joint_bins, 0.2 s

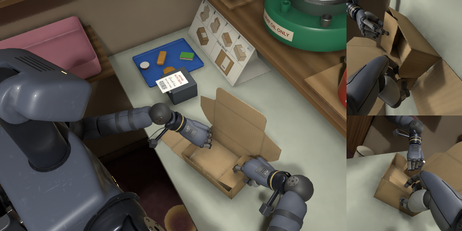R joints 24 32 -28 85 92 -77 -76, 482 -135 59, 0 32 -95, -2 95 32, 9, tips 12 41 123, 14 87 125, 6 43 70, -10 41 63, -21 39 57. L joints 13 25 -35 105 37 -52 -60, 510 75 34, 57 5 -82, -9 100 0, 0, tips 16 -37 107, 19 -49 108, 7 -45 63, -10 -43 56, -22 -41 51. Torso joints 755. Base. Camera 42 -448 1064, 35 52 -78, 76 -65 -10

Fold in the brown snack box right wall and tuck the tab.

127 129 128 130 128 128 129 0 128 128 128 129 127 129 128 128 128 128 128 128 128 128 128 128 128 128 128 128 128 128 0 128 128 128 128 128 128 128 128 128 128 128 128 128 128 128 128 128 128 128
